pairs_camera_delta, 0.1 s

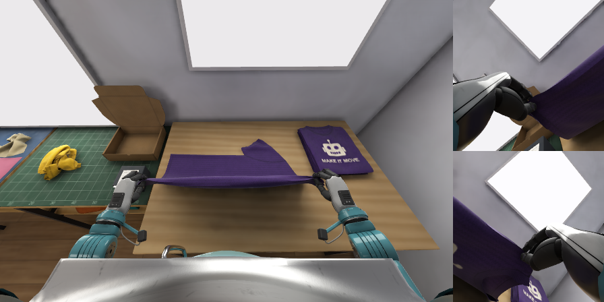R 325 104 540, -1 -11 99, -1 -99 -11, 0, tips 18 45 121, 22 60 126, 4 59 126. L -298 110 538, -1 -11 99, 1 99 11, 0, tips 17 -44 121, 21 -59 125, 4 -57 125. Base. Head 0 52. Camera 689, 0 -62 -79

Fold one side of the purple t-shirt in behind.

R: position x=+0 y=+28 z=+3 rotation rx=-0.6 ry=+0.0 rz=+0.0 thumb thumb_x=+3 thumb_y=+29 thumb_z=-17 index index_x=-3 index_y=-28 index_z=-13 middle middle_x=+1 middle_y=-14 middle_z=-8 | L: position x=+1 y=+28 z=+3 rotation rx=-0.7 ry=+0.1 rz=+0.1 thumb thumb_x=+3 thumb_y=-29 thumb_z=-17 index index_x=-1 index_y=+27 index_z=-13 middle middle_x=+0 middle_y=+12 middle_z=-6 | base forward=+0 left=+0 turn_left=+0.0
